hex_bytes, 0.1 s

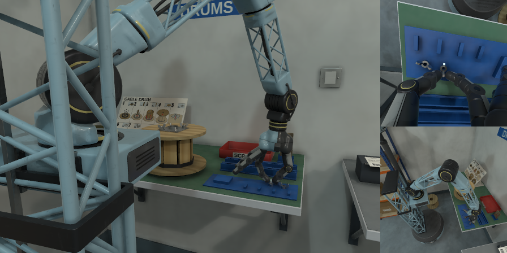R 287 377 939, -7 100 2, -95 -7 30, 6, tips 0 -16 176, 30 124 157, 0 14 178, -30 125 157. Base. Camera 1231, 0 20 98, 100 1 0

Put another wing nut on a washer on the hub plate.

800800800800800800FF88008118008008008008007F2800800800800800800800
